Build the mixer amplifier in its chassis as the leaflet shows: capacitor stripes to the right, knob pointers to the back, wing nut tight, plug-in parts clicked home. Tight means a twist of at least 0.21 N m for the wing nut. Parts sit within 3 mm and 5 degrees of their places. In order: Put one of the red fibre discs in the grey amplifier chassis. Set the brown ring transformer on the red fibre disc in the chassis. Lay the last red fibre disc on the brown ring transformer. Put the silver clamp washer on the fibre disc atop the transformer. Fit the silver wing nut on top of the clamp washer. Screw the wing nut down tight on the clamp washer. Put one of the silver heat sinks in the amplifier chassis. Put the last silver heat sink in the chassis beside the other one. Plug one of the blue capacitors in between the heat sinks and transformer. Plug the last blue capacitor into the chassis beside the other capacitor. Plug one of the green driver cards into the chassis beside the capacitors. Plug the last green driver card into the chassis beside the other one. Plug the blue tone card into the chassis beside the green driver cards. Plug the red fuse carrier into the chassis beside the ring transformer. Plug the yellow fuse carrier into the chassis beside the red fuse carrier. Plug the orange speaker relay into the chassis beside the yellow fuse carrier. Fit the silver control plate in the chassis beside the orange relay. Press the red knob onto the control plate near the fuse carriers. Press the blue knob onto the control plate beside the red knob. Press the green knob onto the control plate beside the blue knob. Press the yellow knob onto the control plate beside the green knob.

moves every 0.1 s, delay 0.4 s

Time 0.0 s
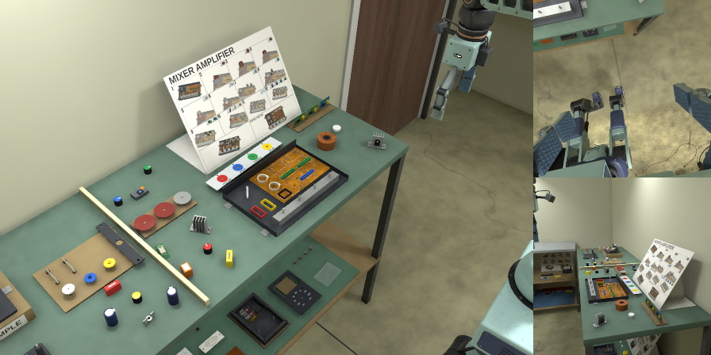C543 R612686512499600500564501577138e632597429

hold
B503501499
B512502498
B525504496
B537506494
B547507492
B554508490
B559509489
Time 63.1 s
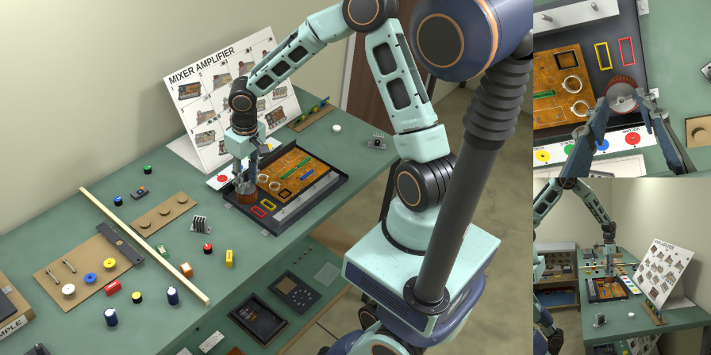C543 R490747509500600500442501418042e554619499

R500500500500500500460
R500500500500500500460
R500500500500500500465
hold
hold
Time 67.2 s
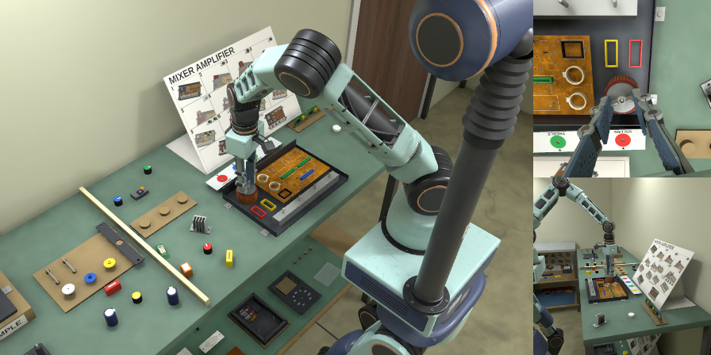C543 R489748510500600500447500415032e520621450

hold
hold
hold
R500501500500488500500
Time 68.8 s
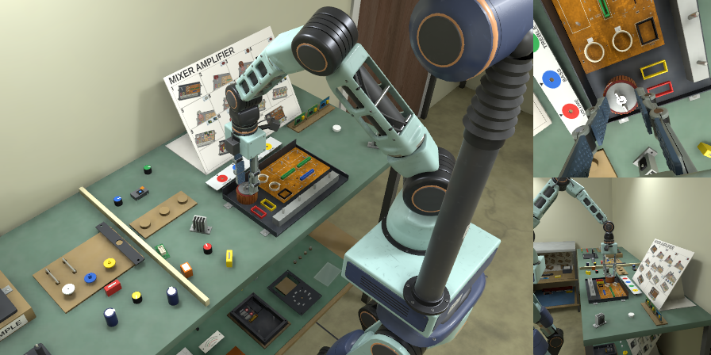C543 R490748509500600500572500431042e528615461

R500499500500449500500
R500500500500449500500
R500501500499450499500
R500500500499449499500
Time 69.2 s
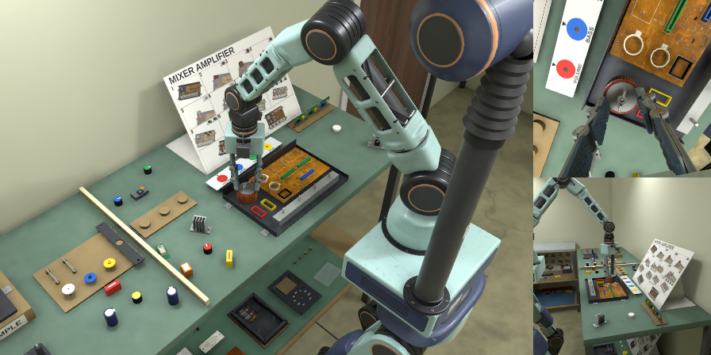C543 R490748509500600500599500512042e533613469

R500500500499448500500
R500500500500449500500
R500500500500449500500
R500500500499449500500
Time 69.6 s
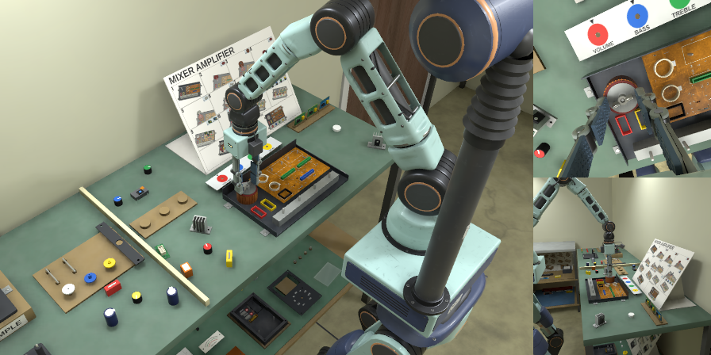C543 R490748509501600500562499578042e537613474

R501500501499449500500
R500500500500449500500
R500500499500450500500
R500500500500460500500
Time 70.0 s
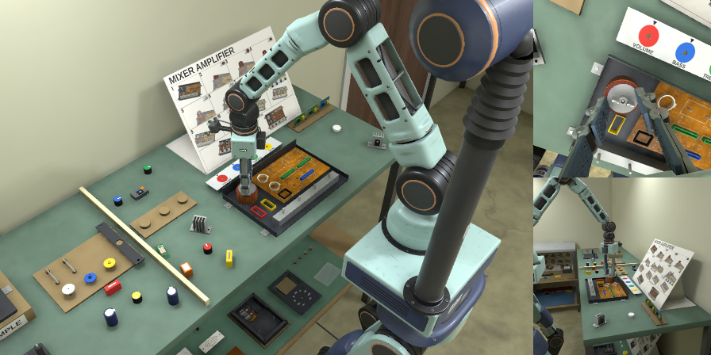C543 R489747509501600500498500600042e541613479

R500500501500481500500
hold
R500500500500500500500
R500500500
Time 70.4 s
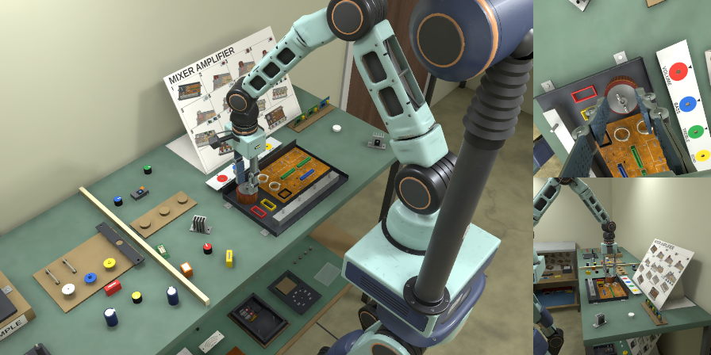C543 R490747509500600500428500570042e545614485

R500500500500500500460
R500500500500500500460
R500500500500500500460
hold
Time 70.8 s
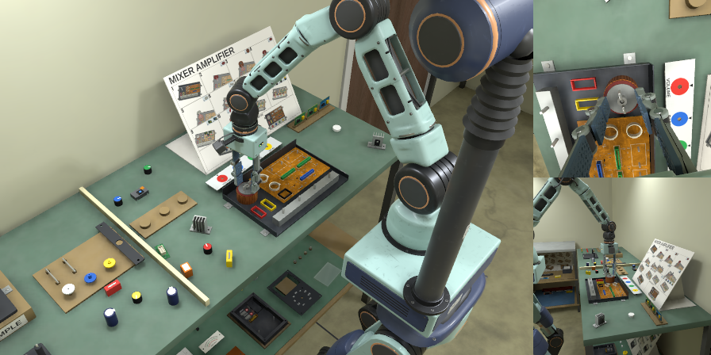C543 R490747509500600500417500556042e546614486

hold
hold
hold
hold
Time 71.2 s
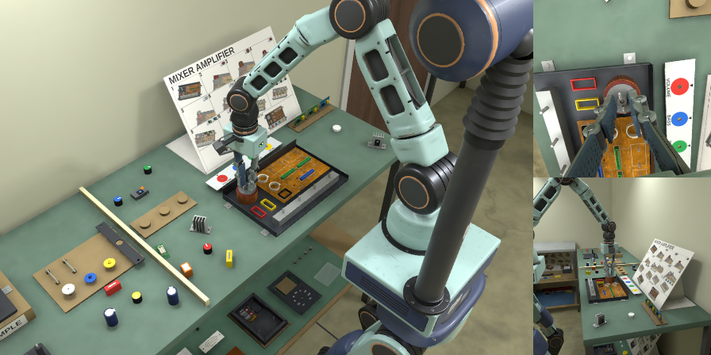C543 R490747509500600500417500556014e546614486

R500500500500512500500
R500500500500532500500
R500500500500545500500
R500500500500549500500e488498484
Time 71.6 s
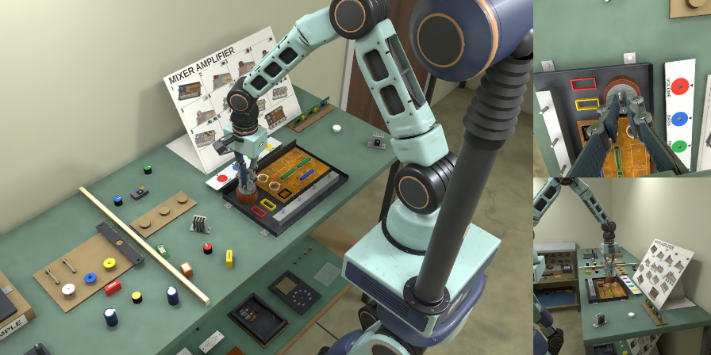C543 R490747509500600500417500556013e546614486

R500500499500550500500
R500500499501550500500
R500500499501550500500
R500500499500550500500
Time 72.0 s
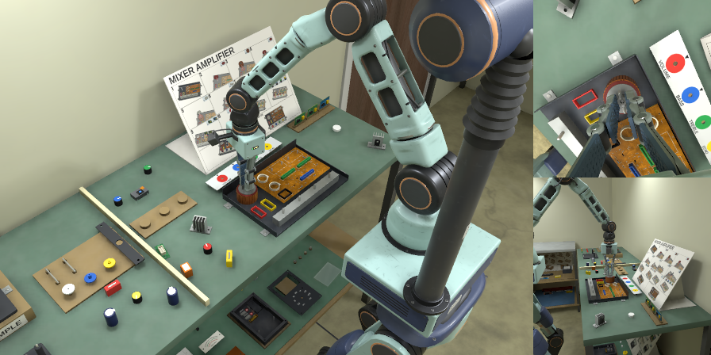C543 R490747509500600500464500593013e542613481

R500500499500550500500
R500500499500549500500
R500500499500549500500
R500500498500550500500
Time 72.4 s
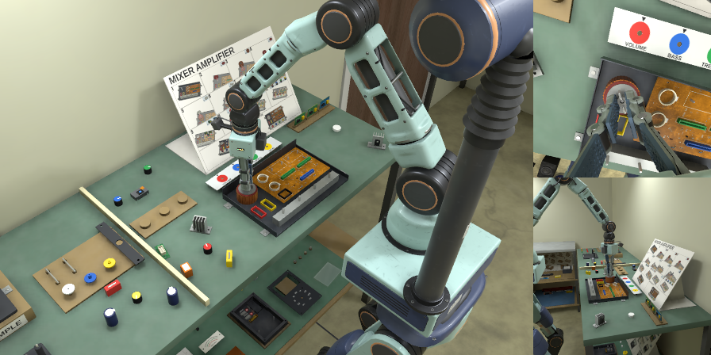C543 R490748510500600500531500595013e539613477

R500500498500551500500
R500500498501551500500
R500500498501550500500
R500500498500549500500
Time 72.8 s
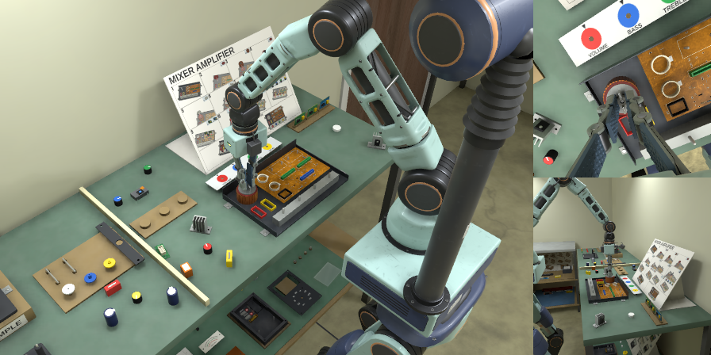C543 R490748510500600500588500548013e535613471

R500500498500550500500
R500500498500550500500
R500500499500551500500
R500500499500549500500
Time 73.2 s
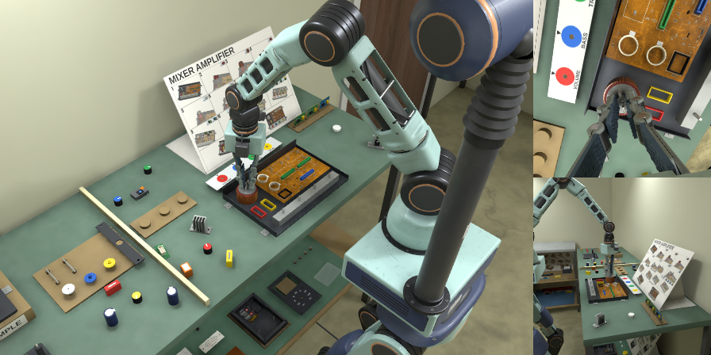C543 R490748510501600500596500472013e531614465

R501500499501546500500
R501500499501540500500
R501500499500530500500
R501500499499522499500
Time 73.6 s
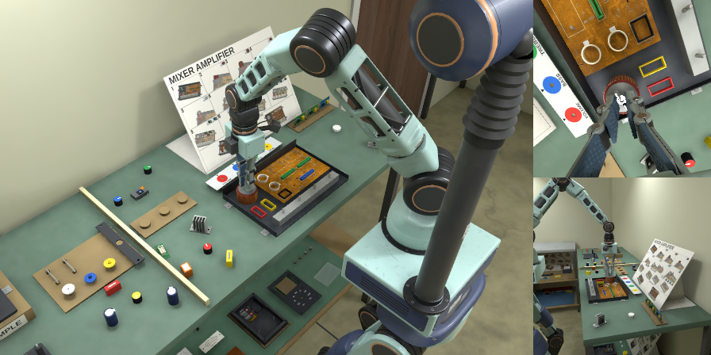C543 R489748509500600500551500414012e527616459

R501500499499513499500
hold
R501500498500503500500
hold
